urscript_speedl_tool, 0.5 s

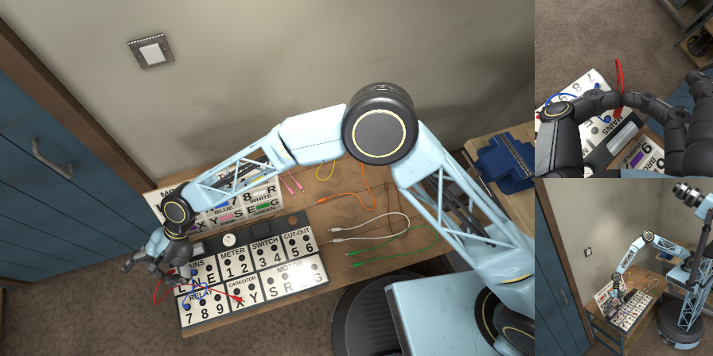R -351 924 134, -40 77 -49, -87 -16 46, 0, tips 0 -14 158, 30 95 176, 0 6 162, -30 95 176. Camera 1172, -6 91 42, 100 6 0

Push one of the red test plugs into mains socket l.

speedl(in_tool([-0.082, 0.028, 0.185, -0.06, 0.21, 0.11]), a=5)
rq_move(255)
set_thumb([0.000, 0.000, 0.000])
set_index([0.000, 0.000, 0.000])
set_middle([0.000, 0.000, 0.000])
set_ring([0.000, 0.000, 0.000])
